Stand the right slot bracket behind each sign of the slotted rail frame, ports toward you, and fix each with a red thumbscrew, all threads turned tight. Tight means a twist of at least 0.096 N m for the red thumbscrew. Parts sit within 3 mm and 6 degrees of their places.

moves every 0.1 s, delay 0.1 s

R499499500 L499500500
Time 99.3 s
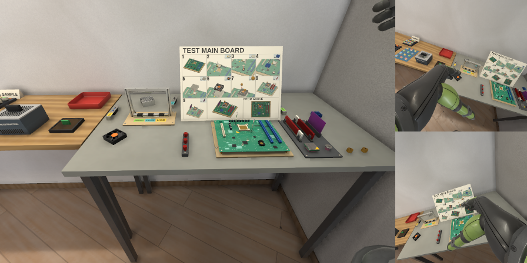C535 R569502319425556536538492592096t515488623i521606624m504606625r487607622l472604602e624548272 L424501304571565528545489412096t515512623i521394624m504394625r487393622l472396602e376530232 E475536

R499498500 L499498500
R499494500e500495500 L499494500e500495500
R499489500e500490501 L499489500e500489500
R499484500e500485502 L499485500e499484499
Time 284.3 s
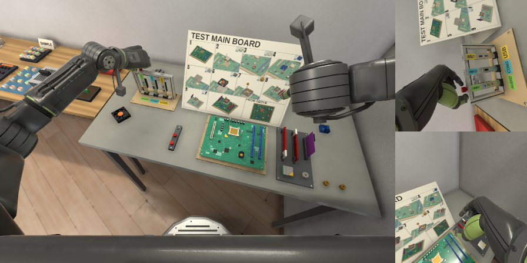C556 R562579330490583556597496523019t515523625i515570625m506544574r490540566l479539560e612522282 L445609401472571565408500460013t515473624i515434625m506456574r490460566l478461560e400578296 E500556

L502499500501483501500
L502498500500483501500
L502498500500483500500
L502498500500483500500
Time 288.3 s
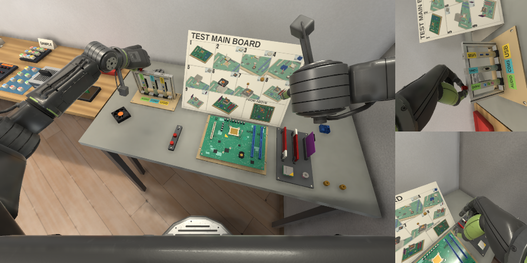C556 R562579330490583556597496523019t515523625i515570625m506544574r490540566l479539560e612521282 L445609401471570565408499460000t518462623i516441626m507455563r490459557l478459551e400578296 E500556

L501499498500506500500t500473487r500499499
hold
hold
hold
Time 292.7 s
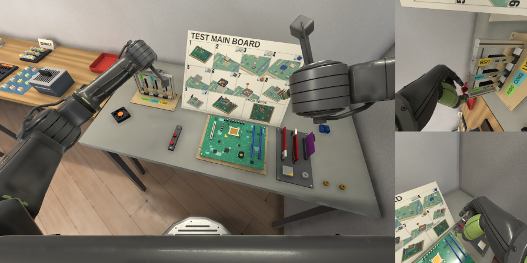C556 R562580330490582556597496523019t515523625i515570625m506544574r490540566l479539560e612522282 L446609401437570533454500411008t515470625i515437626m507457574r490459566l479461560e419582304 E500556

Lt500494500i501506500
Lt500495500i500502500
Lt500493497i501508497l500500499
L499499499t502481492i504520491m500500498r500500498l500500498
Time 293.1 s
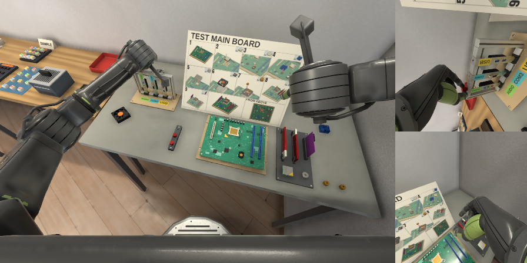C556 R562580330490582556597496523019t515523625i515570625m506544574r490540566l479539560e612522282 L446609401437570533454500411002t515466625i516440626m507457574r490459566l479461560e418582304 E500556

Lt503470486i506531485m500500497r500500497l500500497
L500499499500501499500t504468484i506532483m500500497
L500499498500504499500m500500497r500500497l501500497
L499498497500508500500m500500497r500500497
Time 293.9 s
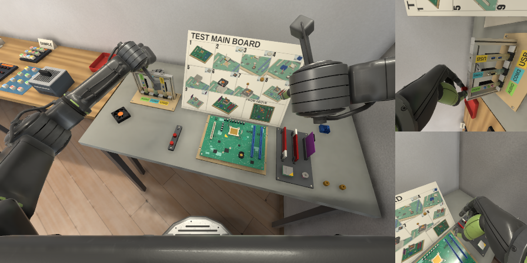C556 R562580330490583556597496523019t515523625i515570625m506544574r490540566l479539560e612522282 L445609401445570544437500422000t516463624i516442625m507456567r490459560l479460554e410582300 E500556

L499499497500517500500e482493493
L499499498500517500500t502470486m500500497r500499498l500499498
L499499497500518499500
L500499496500518499500
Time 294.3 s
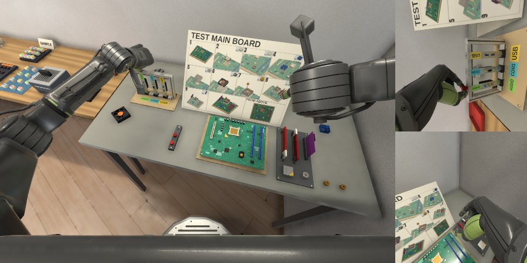C556 R562579330490583556597496523019t515523625i515570625m506544574r490540566l479539560e612521282 L445609401457570557420499441000t517462623i516441626m507456564r490459557l479460552e403579297 E500556

L500499496500518500500t501472486m500499499r500499499l500499499
L500499496499517500500
L501499496499514500500
L501499496500510500500
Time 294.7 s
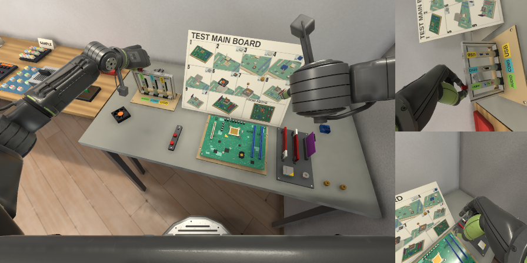C556 R562579329491583556597496523019t515523625i515570625m506544574r490540566l479539560e612521282 L445609401471570565408500460000t518461623i516441626m507455563r490458556l478459551e400576296 E500556

L502499496500506499500t499474488i507534482r499499500l500499500
L503499496
hold
hold
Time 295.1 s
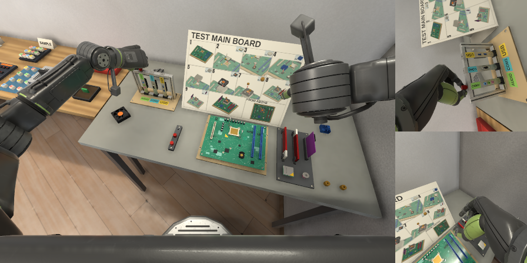C556 R562579329491583556597496523019t515523625i515570625m506544574r490540566l479539560e612521281 L444609401478570568405500468000t516461623i516442625m507455563r490457556l478458551e399576295 E500556

hold
L501498498500500500500
hold
hold
hold
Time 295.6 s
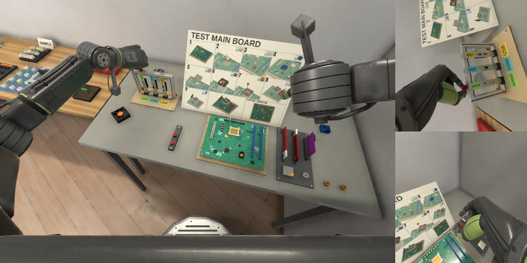C556 R562579329490582556597496523019t515523625i515570625m506544574r490540566l479539560e612521281 L444609401478570568405501468000t516461623i516443625m507455563r490457556l478458551e399576295 E500556

Lt501483493i504520491
Lt501497499i500503499
Lt501502500i500497500
Lt501504500i499496500
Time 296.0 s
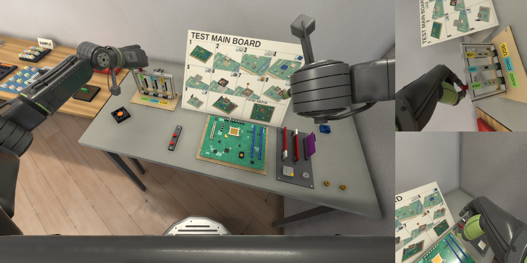C556 R562579329490583556597496523019t515523625i515570625m506544574r490540566l479539560e612521281 L444609401478570568405501469000t514462623i516442625m507455563r489457556l478458551e399576295 E500556

Lt501508500i499493500m500500502r500501501l500501501
Lt501510501i500493500m500500504r500500503l500500503
Lt500507501m500501504r500502506l500501504
Li500498500m500503505r500501504l501502506
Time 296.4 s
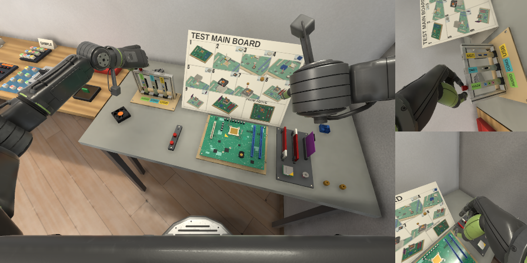C556 R562579330490582556597496523019t515523625i515570625m506544574r490540566l479539560e612521282 L445609401478570568405501469008t515469623i515435625m507455565r490458557l478458552e399576296 E500556

L500499499i500501500m499502505r501503504l501502503
Lm499500503r501502503l501500502
Lm500500502r500501503l500500502
Lm500500502l500500502
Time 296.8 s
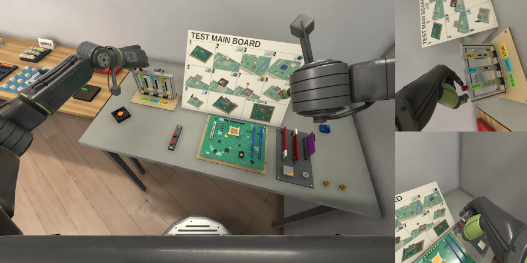C556 R562579330490583556597496523019t515523625i515570625m506544574r490540566l479539560e612521282 L445609401478570568405500468012t515472624i515434625m506458571r490461564l478460558e399576296 E500556

Lm500500502
L500498498m500500502r500499501
L501496497m500499502l501501501
L502492496499500500500r500500501
L502484497496500499500r500500501
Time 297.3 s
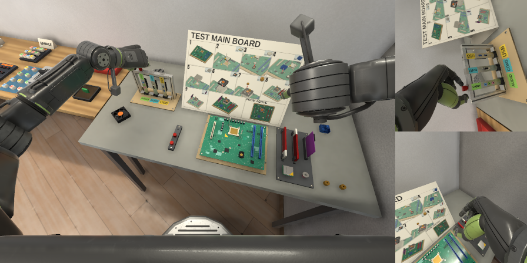C556 R562579330490583556597496523019t515523625i515570625m506544574r490540566l479539560e612521282 L445608400478571567405500468012t515472624i516434625m506457574r490460566l479461560e398575296 E500556

L502478496493499497500t500502500i499498500
L505477493489497495500
L510484485485496493500t500502500
L516493474483496492500i500499500
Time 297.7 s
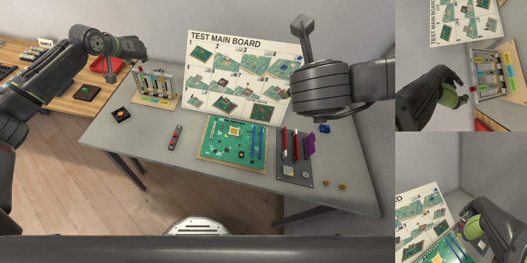C556 R562579330490582556597496523019t515523625i515570625m506544574r490540566l479539560e612521282 L446601398480580557406501466014t515474624i515433625m506457574r490460566l479461560e399571298 E500556

L520503465484496493500
L522512461486497494500
L524519459488498495500
L524522459490498495500e493509491
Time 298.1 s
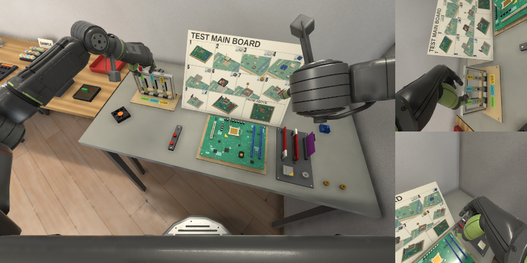C556 R562579330490582556597496523019t515523625i515570625m506544574r490540566l479539560e612521282 L455604382486592537408502461015t515474624i515432625m506457574r490460566l479461560e398571297 E500556

L525523459491498495500
L525523459491498496500
L524523459491498496500
L523523460492498496500
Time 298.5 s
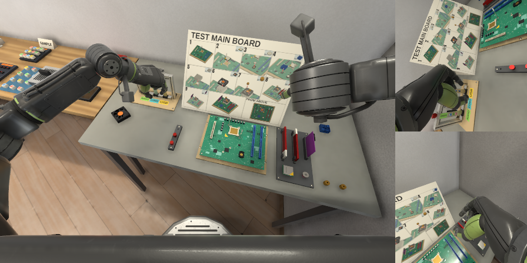C556 R562579330490582556597496523019t515523625i515570625m506544574r490540566l479539560e612521282 L466614364491597524409501458015t515474624i515432625m506457574r490460566l479461560e395575293 E500556

L523522462492498496500
L521520464491498496500
L518517468491498496500
L514514474492498496500
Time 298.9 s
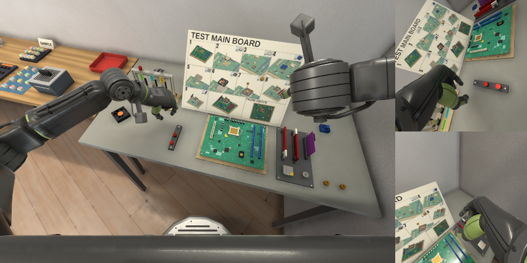C556 R562579330490582556597496523019t515523625i515570625m506544574r490540566l479539560e612521282 L475624348496599511411501455015t515474624i515432625m506457574r490460566l479461560e394581290 E500556

L511511481493499497500
L508507487494499498500
L504504492496499498500
L502501496
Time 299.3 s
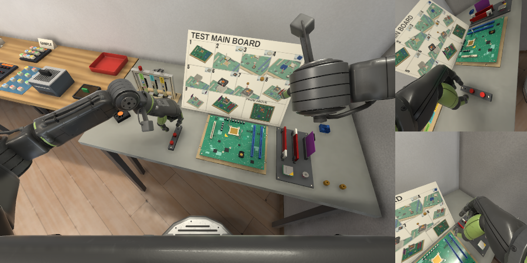C556 R562579330490582556597496523019t515523625i515570625m506544574r490540566l479539560e612521282 L479628341499600501412500453015t515474624i515432625m506457574r490460566l479461560e395585288 E500556

L500500498
hold
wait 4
L500502499t500498500i500502500
L501505499t501494499i501506499m500500499r500500498l500500499
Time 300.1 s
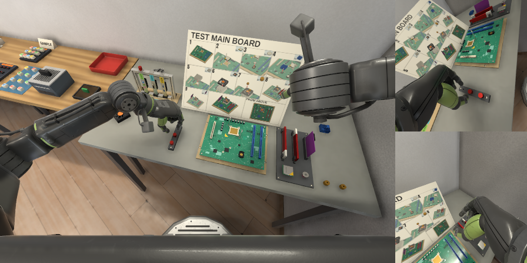C556 R562579330490582556597496523019t515523625i515570625m506544574r490540566l479539560e612521282 L479629340500600500412500453015t515474624i515432625m506457574r490460566l479461560e395585288 E500556

L501511498t500498500i500502500m500499500r500500499
L501516499500499500500t501494499i501506499m500500499r500500499l500500499
L501517499t499502501i499498501m500500501r500500501l500500501
L500516499i499498500
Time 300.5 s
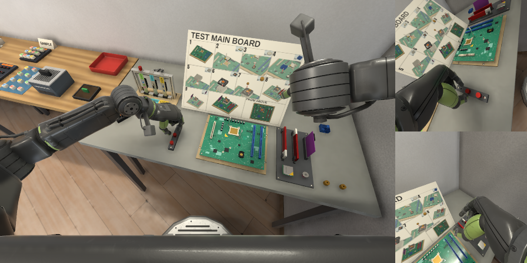C556 R562579330490582556597496523019t515523625i515570625m506544574r490540566l479539560e612521282 L480634340500600500412500452009t515470624i516436625m506456574r490460565l479461559e396587287 E500556

L500510499t499503501
L500505499t500501500
hold
hold
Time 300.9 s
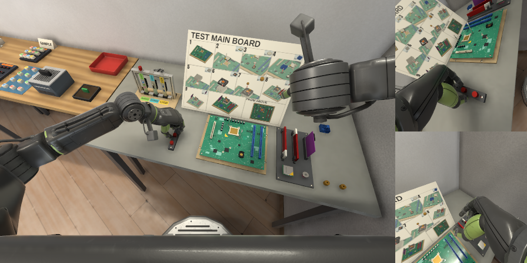C556 R562579330490582556597496523019t515523625i515570625m506544574r490540566l479539560e612521282 L480639340500600500412500452012t515472624i515434625m507457574r490460566l479461560e397589286 E500556

Lt500494500i500504500
Lt500495500
Lt500495500
Lt500495500i500504500
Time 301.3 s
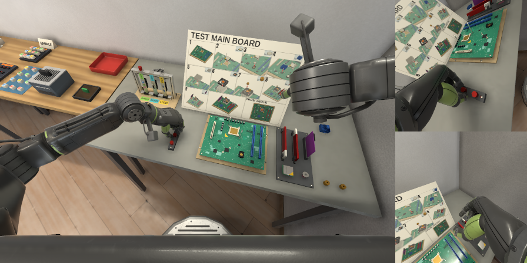C556 R562579330490582556597496523019t515523625i515570625m506544574r490540566l479539560e612521282 L480639340500600500412500452006t515468624i515437625m507457574r490460566l479461560e397589286 E500556

Li500504500
Lt500496500i500504500
Lt500497499i500502499
Lt501493498i501506498m500500498r500500498l500500498
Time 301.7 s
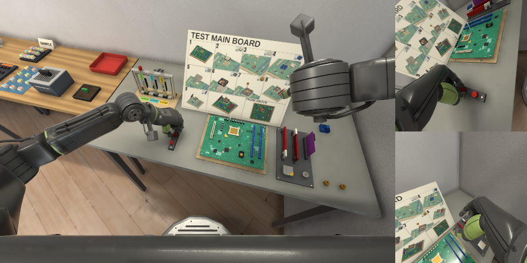C556 R562579330490582556597496523019t515523625i515570625m506544574r490540566l479539560e612521282 L480639340500600500412500452002t515465625i515440626m507457574r490460566l479461560e397589286 E500556

Lt501489496i502510496m500500497r500500497l501500497
hold
Lt501489496i502511496m500500497r500500497l501499497
Lm500500497r500500497
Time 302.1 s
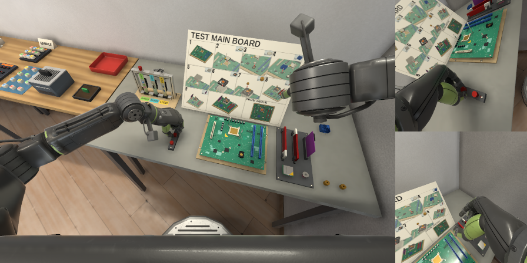C556 R562579330490583556597496523019t515523625i515570625m506544574r490540566l479539560e612521282 L480639340500600500412500452001t515464624i516440625m507456572r490460563l479461557e397589286 E500556

Li501511497m500500497l501500498
Lm500500497r500500497l500500498
hold
Lm500500497r500499497l500500498
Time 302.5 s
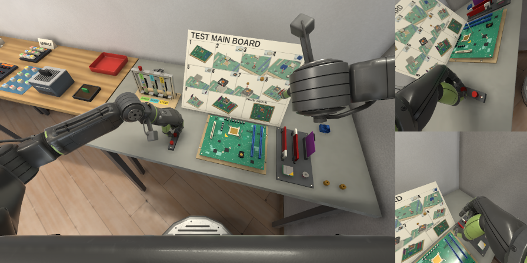C556 R562579330490582556597496523019t515523625i515570625m506544574r490540566l479539560e612521282 L480639340500600500412500452001t515464624i516440625m507456568r490460559l479460554e397589286 E500556

L500496499
L500492499m500500497l500499498
L499482500e498490505
L498472502500499500500m500499498r499499499
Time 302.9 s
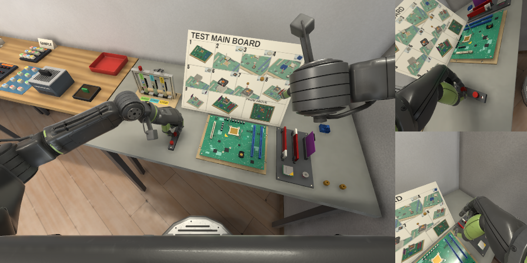C556 R562579330490582556597496523019t515523625i515570625m506544574r490540566l479539560e612521282 L480637340500600500412500452001t515464624i516440625m507456565r490459558l479460552e397589286 E500556

L496459509500497500500
L493452516499495500500m500499498l500499499
L489453526500492500500r500499499
L486458533500490500500
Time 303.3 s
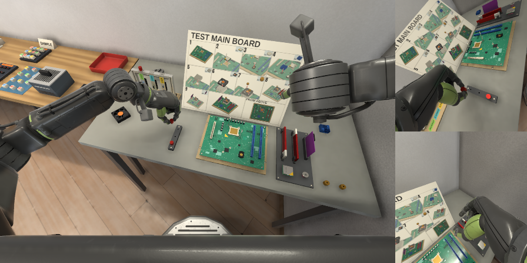C556 R562579330490582556597496523019t515523625i515570625m506544574r490540566l479539560e612521282 L477617347500600500416500445001t515464624i516440625m507455563r490458557l478458551e396580292 E500556

L483463539500489500500
L482467542500489500500
L481471544500487500500
L480474544500486500500
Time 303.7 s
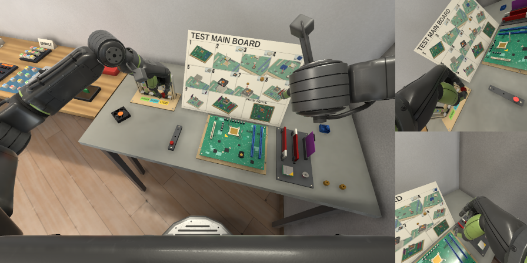C556 R562579330490583556597496523019t515523625i515570625m506544574r490540566l479539560e612521282 L470603365500600499427500432001t515464624i516440625m507455562r490458556l478458551e400573298 E500556

L480476545501485501500
L480478545501484501500e518481518
L480484544501482501500e519482517
L481491541501481500500e520486515
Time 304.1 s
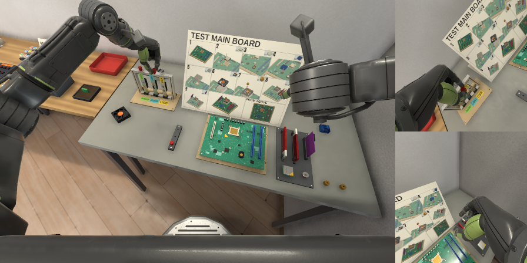C556 R562579330490582556597496523019t515523625i515570625m506544574r490540566l479539560e612521282 L463595383500600499442499418001t515464624i516440625m507455562r490458556l478458551e405567303 E500556

L484501534501482501500
L488509526501484501500
L492518516501487501500
L495520509501490500500
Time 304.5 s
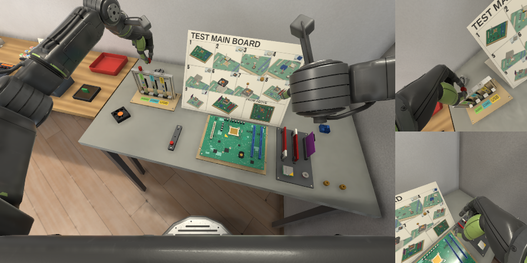C556 R562579330490583556597496523019t515523625i515570625m506544574r490540566l479539560e612521282 L457597397500600499464499407001t515464624i516440625m507455562r490458556l478458551e413563308 E500556

L497518503501494500500
L499513500
L500508498500499501500
hold
